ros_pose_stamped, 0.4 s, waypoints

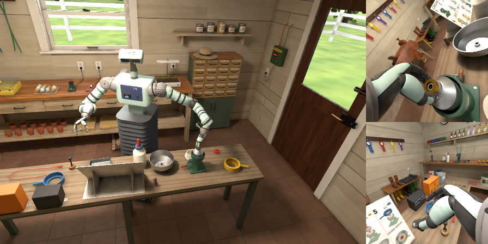R 499 -214 340, 59 50 -63, 65 -76 1, 37, tips 13 5 105, 13 73 106, 5 37 62. L 295 622 226, -2 0 -100, -97 22 2, 36, tips 13 -15 104, 18 -63 105, 4 -64 106. Base. Camera 1594 705 1274, -83 -14 -54, -20 98 5
right_pose: {position: {x: 0.4992, y: -0.2140, z: 0.3402}, orientation: {x: -0.847, y: -0.316, z: -0.402, w: 0.147}}
right_gripper: {position: 0.0366}
right_thumb: {thumb_x: 0.0127, thumb_y: 0.0055, thumb_z: 0.1047}
right_index: {index_x: 0.0127, index_y: 0.0727, index_z: 0.1055}
right_middle: {middle_x: 0.0054, middle_y: 0.0368, middle_z: 0.0621}
left_pose: {position: {x: 0.2950, y: 0.6225, z: 0.2265}, orientation: {x: 0.623, y: -0.782, z: -0.007, w: 0.007}}
left_gripper: {position: 0.0365}
left_thumb: {thumb_x: 0.0132, thumb_y: -0.0147, thumb_z: 0.1041}
left_index: {index_x: 0.0185, index_y: -0.0634, index_z: 0.1054}
left_middle: {middle_x: 0.0036, middle_y: -0.0642, middle_z: 0.1056}
base: {forward: 0.0000, left: 0.0000, turn_left: 0.000}

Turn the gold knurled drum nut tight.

right_pose: {position: {x: 0.4993, y: -0.2135, z: 0.3403}, orientation: {x: -0.847, y: -0.316, z: -0.402, w: 0.146}}
right_gripper: {position: 0.0368}
right_thumb: {thumb_x: 0.0127, thumb_y: 0.0056, thumb_z: 0.1047}
right_index: {index_x: 0.0127, index_y: 0.0728, index_z: 0.1055}
right_middle: {middle_x: 0.0054, middle_y: 0.0368, middle_z: 0.0619}
left_pose: {position: {x: 0.2956, y: 0.6219, z: 0.2262}, orientation: {x: 0.883, y: -0.470, z: -0.003, w: 0.002}}
left_gripper: {position: 0.0376}
left_thumb: {thumb_x: 0.0130, thumb_y: -0.0143, thumb_z: 0.1042}
left_index: {index_x: 0.0175, index_y: -0.0643, index_z: 0.1054}
base: {forward: 0.0000, left: -0.0001, turn_left: 0.000}
